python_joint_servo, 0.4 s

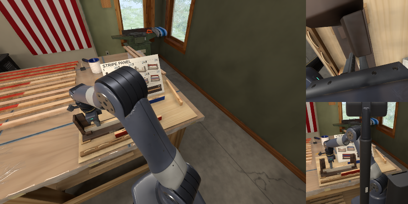R joints -31 39 73 0 68 -60, 495 260 80, 0 0 -100, 100 1 0, 14. Torso joints 499. Base. Camera 16 122 628, 66 -28 -70, -39 -92 0
arm.servo_j([-0.539, 0.673, 1.279, -0.004, 1.186, -1.042])
arm.gripper.move(0.014)
torso.move(0.499)
base.move(0.000, 0.000, 0.000)

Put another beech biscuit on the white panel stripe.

arm.servo_j([-0.534, 0.635, 1.271, -0.007, 1.234, -1.046])
